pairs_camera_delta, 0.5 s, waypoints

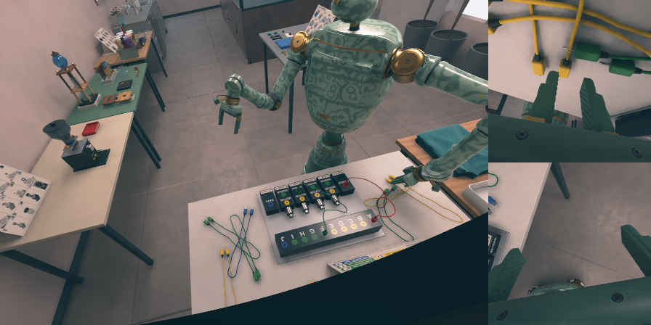R -82 -182 1107, -18 85 49, -69 -47 55, 110. L 753 89 1074, -15 28 95, -85 46 -27, 26. Base. Camera 985, -13 -67 -73

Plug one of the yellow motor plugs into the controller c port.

R: position x=+0 y=+0 z=+0 | L: position x=-1 y=+7 z=+39 rotation rx=-0.1 ry=-0.7 rz=-0.7 | base forward=+0 left=+0 turn_left=+0.0
